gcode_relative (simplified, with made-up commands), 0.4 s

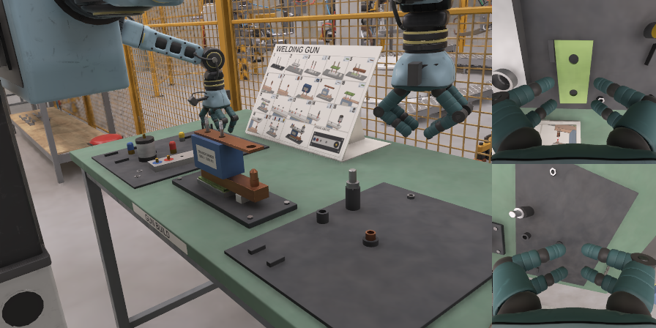R 460 -383 165, 0 0 -100, 32 -95 0, 18, tips 19 -17 109, 19 17 109, -19 17 109, -19 -17 109. L 540 360 27, 0 0 -100, -2 100 0, 49, tips 18 33 116, 19 -33 117, -19 -33 116, -19 33 116. Base. Camera -129 -778 381, 52 79 -33, 81 -58 -9

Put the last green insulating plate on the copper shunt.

T1 G91 G1 X0.0 Y0.0 Z0.0 A0.0 B0.0 C0.0 S17.9
T2 G91 G1 X0.3 Y0.1 Z-19.7 A0.0 B0.0 C0.0 S49.2
